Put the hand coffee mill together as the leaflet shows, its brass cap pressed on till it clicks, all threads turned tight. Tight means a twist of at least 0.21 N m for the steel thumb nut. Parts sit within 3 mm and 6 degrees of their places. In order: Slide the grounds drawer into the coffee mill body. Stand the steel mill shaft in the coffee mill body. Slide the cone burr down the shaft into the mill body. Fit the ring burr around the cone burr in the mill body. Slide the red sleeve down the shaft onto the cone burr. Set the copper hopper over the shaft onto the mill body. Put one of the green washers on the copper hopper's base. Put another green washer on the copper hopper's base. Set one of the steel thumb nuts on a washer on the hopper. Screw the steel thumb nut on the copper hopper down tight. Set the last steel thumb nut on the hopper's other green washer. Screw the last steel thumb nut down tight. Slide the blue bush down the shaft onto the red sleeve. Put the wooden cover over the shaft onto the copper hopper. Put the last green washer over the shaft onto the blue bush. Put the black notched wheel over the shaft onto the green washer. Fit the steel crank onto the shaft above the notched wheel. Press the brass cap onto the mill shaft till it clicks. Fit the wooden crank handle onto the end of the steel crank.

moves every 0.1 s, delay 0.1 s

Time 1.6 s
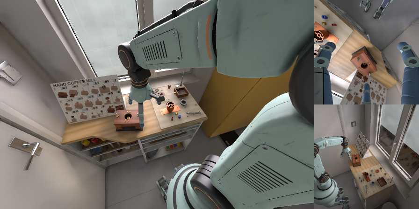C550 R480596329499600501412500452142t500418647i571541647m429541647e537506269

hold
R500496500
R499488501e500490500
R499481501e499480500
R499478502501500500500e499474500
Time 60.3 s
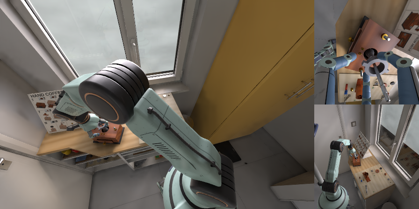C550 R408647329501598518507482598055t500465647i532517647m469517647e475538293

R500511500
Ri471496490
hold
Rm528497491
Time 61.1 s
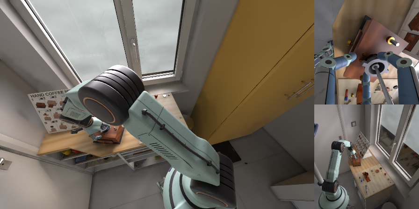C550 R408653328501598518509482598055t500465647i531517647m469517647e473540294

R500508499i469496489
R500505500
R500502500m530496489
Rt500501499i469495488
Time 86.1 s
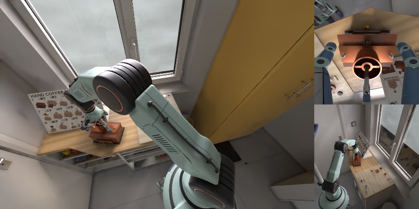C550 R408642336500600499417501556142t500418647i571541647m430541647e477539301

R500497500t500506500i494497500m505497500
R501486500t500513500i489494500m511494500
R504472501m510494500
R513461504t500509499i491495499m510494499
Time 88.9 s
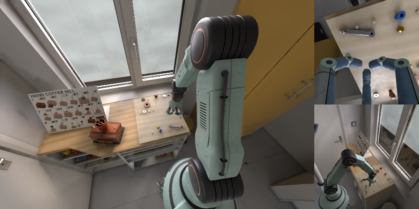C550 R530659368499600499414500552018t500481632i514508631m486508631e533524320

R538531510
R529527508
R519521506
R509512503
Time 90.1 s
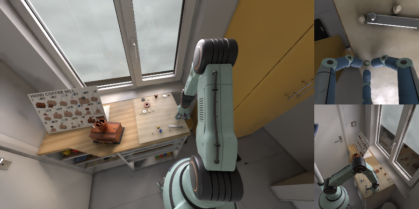C550 R544680372500600500414500551022t500481633i517510632m484510632e540539335

hold
hold
R499502499t500505500i496498500m503498500
hold
R499502499m504498500
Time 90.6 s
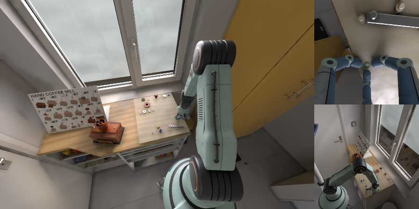C550 R544680372500600500414500551018t500484632i515509632m485509632e540539336

Rt500504500i496498500m504498500
Ri496498501
Rt500504501i496498501m503498501
Rt500504501i496497501m503498501
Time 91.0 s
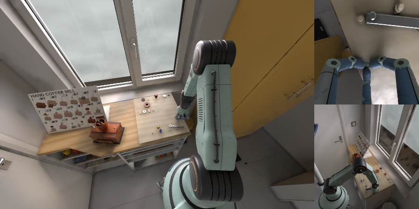C550 R544680372500600500414500551010t500488632i512507632m488507632e540539336

Rt500501499i498499499m502499499
Rt500503496i494496495m506497495
Rt500506494i491494492m509495492
hold
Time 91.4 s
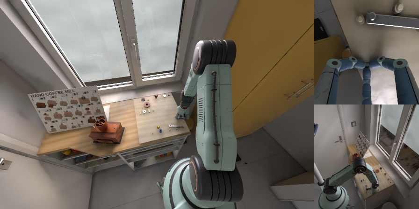C550 R544680372500600500414500551010t500488632i512507632m489507632e540539336

R500497499
R499492499
R494487498
R487484496500498500500
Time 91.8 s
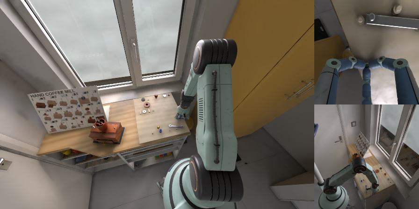C550 R544678372500600500414500551010t500488632i512507632m489507632e539537334

R473482492500496500500
R461481488500496500500
R454482485500495500500
R451484484500494500500
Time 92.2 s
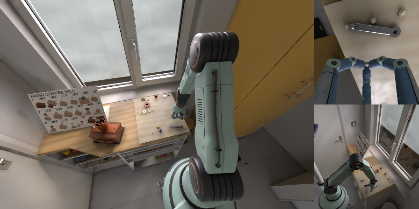C550 R530670368500600500411500546010t500488632i512507632m489507632e530530326

R452486484499494500500
R451486484499494500500
R450486484500494501500
R450487484500494501500
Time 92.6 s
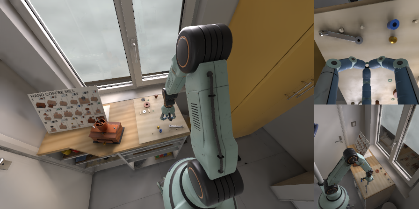C550 R508664361501600500408501538010t500488632i512507632m489507632e519525318

R450488485499494501500
R451489485499495501500
R450489485500495500500
R450489485500494500500
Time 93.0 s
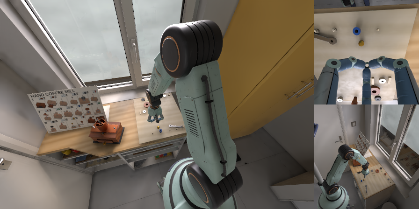C550 R486658354501600500405501530010t500488632i512507632m489507632e510524311

R451489484499494501500
R451489484499494501500
R450490484500494501500
R450490485500494501500
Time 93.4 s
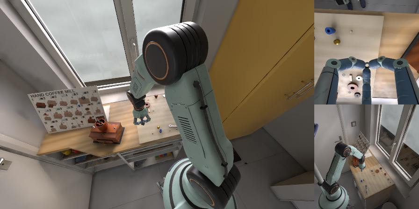C550 R464653347501600500402501521010t500488632i512507632m489507632e501524306

R450490485500494501500
R450490484500494501500
R451491485499494500500
R452491486499495500500
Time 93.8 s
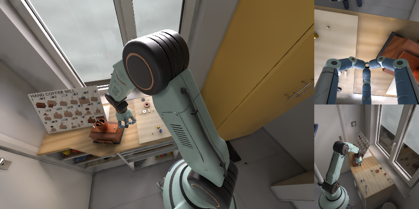C550 R442649340501600501401501512010t500488632i512507632m489507632e492527302

R460493488500496501500
R471494490500496501500
R486497495
hold
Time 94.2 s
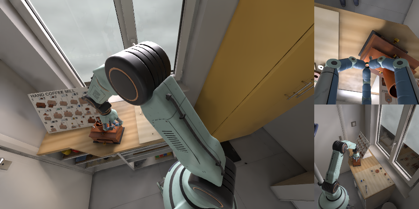C550 R427646335501600500400501506010t500488632i512507632m489507632e486531300

hold
hold
R501507499499500501500
R501512497
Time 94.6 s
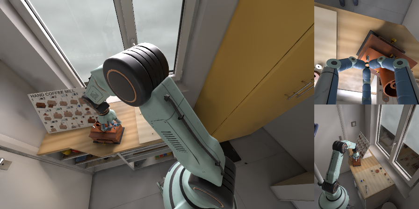C550 R426646335500600500400500506010t500488632i512507632m489507632e486531300

R500511499499500501500
R499507502
R499505503
R499503502
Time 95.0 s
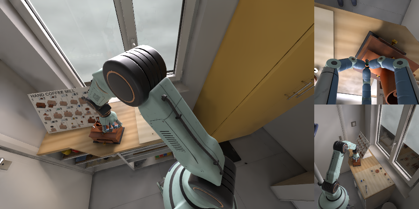C550 R426650335499600499400499506010t500488632i512507632m489507632e485533302

R499502501
hold
R500505500
R500509500
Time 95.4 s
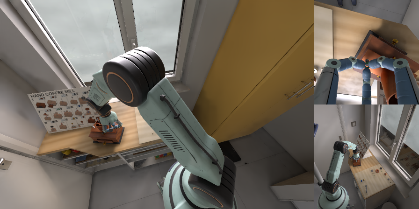C550 R426651335499600499400499506010t500488632i512507632m489507632e484533302

R500510500
R500508500
R501505500
hold
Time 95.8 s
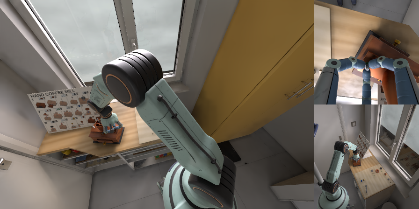C550 R426655335499600499400499506010t500488632i512507632m489507632e483535303

hold
R500500500t500505497i492496495m507496495
Rt500502499i497499499m503499499
Rt500499500i501501500m499501500
Rt500496500i503502500m497502500
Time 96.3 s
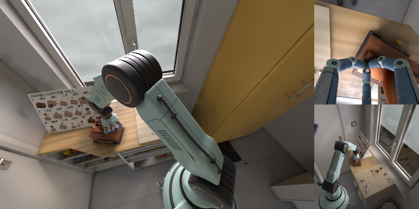C550 R426655335499600499400499506010t500488632i512507633m489507632e483535303

Rt500495500i504502500m496502500
Rt500495500i503501500
hold
hold
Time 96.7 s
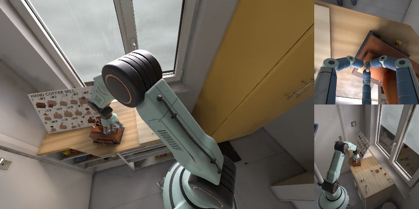C550 R426655335499600499400499506019t500483632i515509633m485509632e483535303

hold
hold
R501489501t500499500i501501500m499501500
R503479503
R513479511
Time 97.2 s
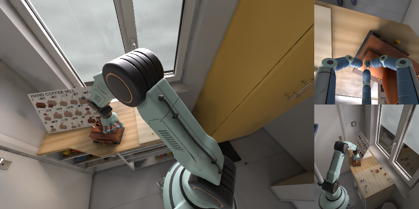C550 R427651335499600499400499506021t500481632i516509633m484509632e485533302

R524487521
R532497529
R537505534
R539510535501500499500
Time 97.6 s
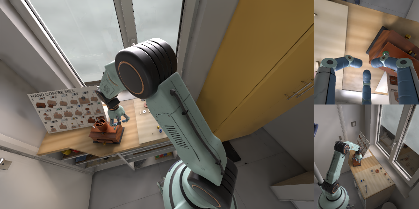C550 R440649347499600499400499506022t500481632i516510633m484510632e492530307

R539513535
R540515535
R538516534
R538518534
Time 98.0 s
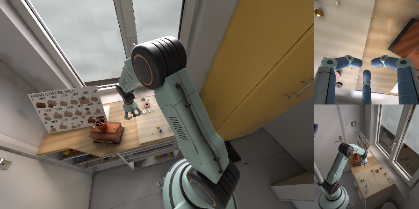C550 R457655363499600499400499506022t500481632i516510633m484510632e498532315

R538519534
R537519533501499500500
R537519533
R537520533
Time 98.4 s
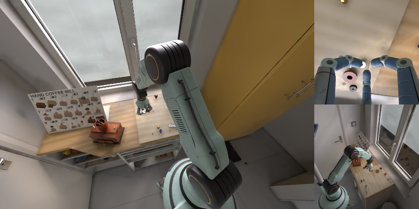C550 R474663378499600500400499505022t500481632i516510633m484510632e504538326

R536520532
R529517527
R522512520
R512507510
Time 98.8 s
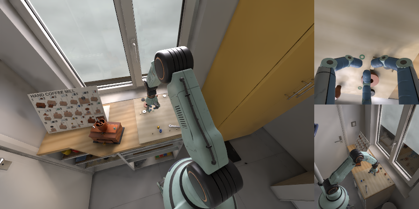C550 R487671389499600500400499505022t500481632i516510633m484510632e510545334

R503502503
hold
hold
hold
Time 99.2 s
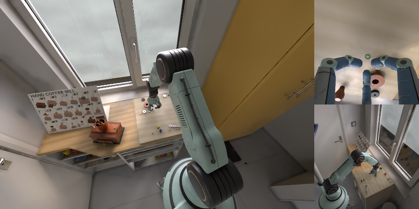C550 R488671390500600500400500505022t500481632i516510633m484510632e510545335

hold
R499512499
R499523498500499499500
R499523498
R500516499500500500500
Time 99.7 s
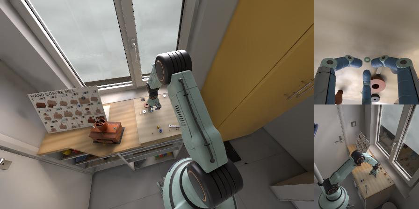C550 R488678390501600500400501504022t500481632i516510633m484510632e509550337

R500509500
hold
R500502500t500500501m499500501
hold
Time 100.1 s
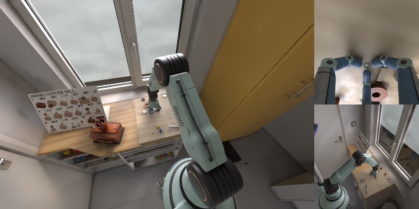C550 R488680390500600500400500504021t500481632i516509632m484509632e508551338

Rt500505501i496498501m503498501
hold
Rm504497500
Rt500504500i496497500m504497500
Rt500504500i496497500m504498500
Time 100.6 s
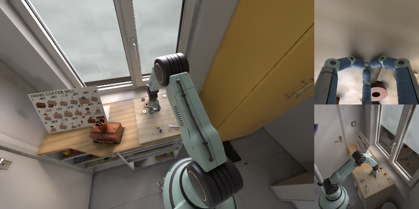C550 R487680390500600500400500504013t500486633i513508633m488507632e508551338

Rt500504500i496497500m504498500
Rt500502500i498499500m502499500
Rt500502498i496498497m504498497
Rt500505496i492496494m507496494
Rt500507495i490494492m510494492
hold
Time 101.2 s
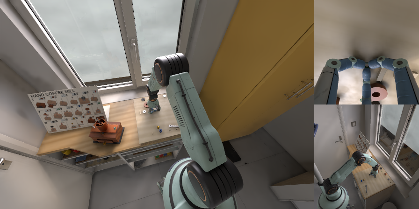C550 R487680390500600500400500504010t500488632i512507632m489506632e508551338

hold
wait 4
R501498500
R500492500
R496485498500501500500
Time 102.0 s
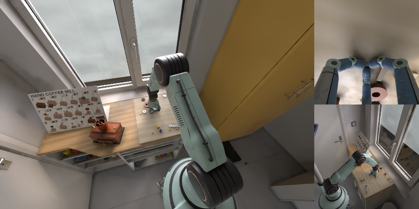C550 R488680390500600500400500504010t500488633i512506632m489506632e509550337

R491479495500503500500
R481471490500506500500
R471466484500509500500
R466464481500511500500
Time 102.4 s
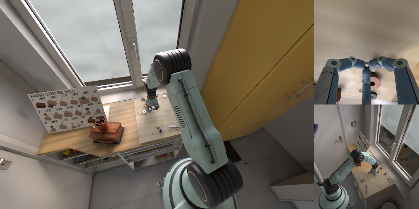C550 R482669386500600500401500511010t500488633i512506632m489506632e506542330

R464465480499512500500
R464467480499512500500
R462468480500512500500
R462469479500512500500
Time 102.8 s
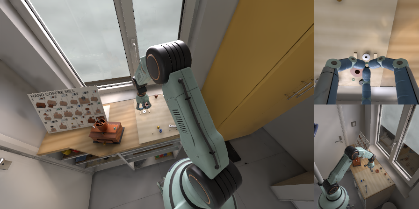C550 R466654378500600500404500529010t500488633i512506632m489506632e502534320

R461470478499512500500
R461472479499512500500
R460472479500512500500
R459473477500513500500
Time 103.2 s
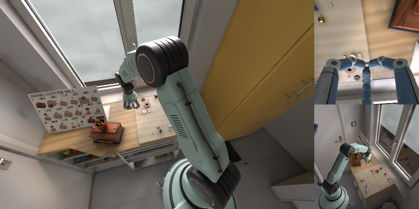C550 R448640368500600500411500546010t500488633i512506632m489506632e497531312

R459476477499513500500
R457477477499514500500
R457479477500514500500
R456482476500514500500
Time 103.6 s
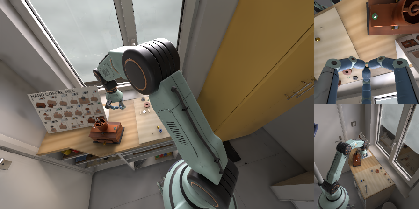C550 R430629358501600500423501564010t500488633i512506632m489506632e490532307

R455484475500514500500
R455490475500514501500
R453496475500514501500
R455508476500514500500
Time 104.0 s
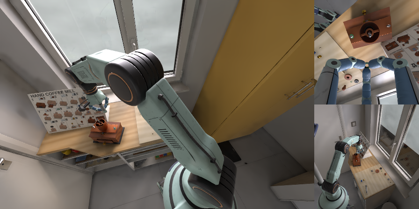C550 R410623347501600500438500579010t500488633i512506632m489506632e479538303

R459520478500513500500
R467533482500510501500
R478542488500507501500
R488541494500504501500
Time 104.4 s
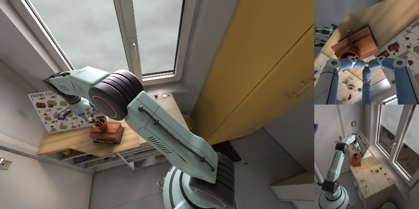C550 R394634338501600500453501588010t500488633i512506632m489506632e468551302

R496533498
R499519499
R500507500
hold
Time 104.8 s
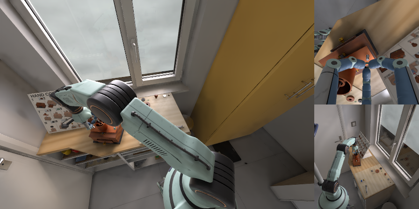C550 R391646336501600500455501589010t500488633i512506632m489506632e466555302

hold
R498506498498501499500
R497511497496501499500
R498511499
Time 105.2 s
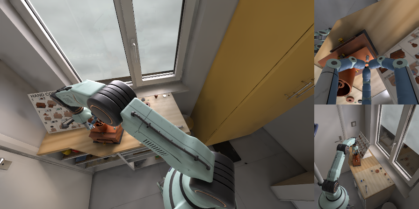C550 R391648336501600498456503590010t500488633i512506632m489506632e464558303

R501506502t500507494i490495493m510495493
R502504502
R502504502
hold
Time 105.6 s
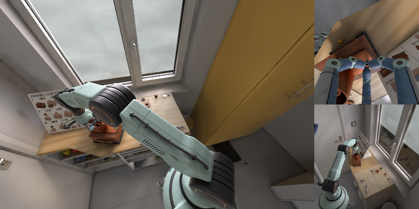C550 R391650336501600496456504590010t500488632i512507632m489507632e464559304

R500502501
R500505500
R500509500
R499511500
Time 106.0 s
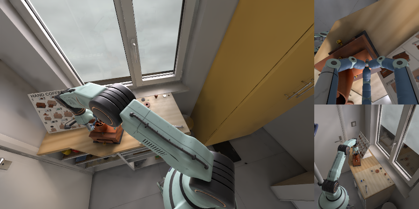C550 R391652337501600496456504590009t500488632i511506632m489507632e464560304

R499509500
R500505500
hold
hold
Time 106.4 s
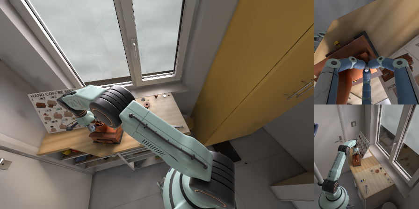C550 R391655336501600496456504590009t500488632i511506632m489507632e463561304

hold
Rt500504498i495498497m505497497
Rt500499500i499500500m501500500
Rt500498500i502501500m498501500
Rt500495500i504502500m496502500
hold
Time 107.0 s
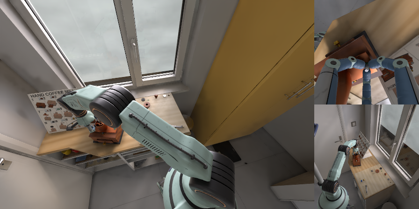C550 R391655337501600496456504590013t500486632i513507632m488507632e463561304

hold
Rt500498500i501501500
hold
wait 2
R500492500
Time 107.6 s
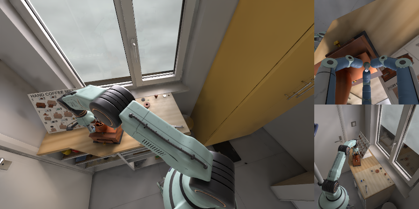C550 R391655336501600496456504590019t500482632i515509632m485508632e463561304

R500484500
R500481500
R500483500
R500491500
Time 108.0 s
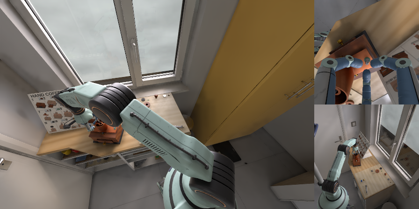C550 R391648336501600496456504590019t500482632i515509632m485509632e465558304

hold
R500500500
hold
Rt500500501i501501501m499501501
Rt500492507i507504507m493504507
Rt500475515i524514515m476514515
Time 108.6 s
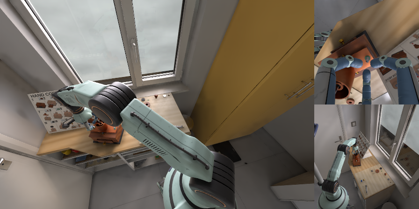C550 R391647336501600496456504590021t500482633i516509633m485509633e465557303

Rt500455515i539523515m460523515
Rt500451507i545526506m454526506
Rt500464499i532519499m467519499
Rt500480497i518510497
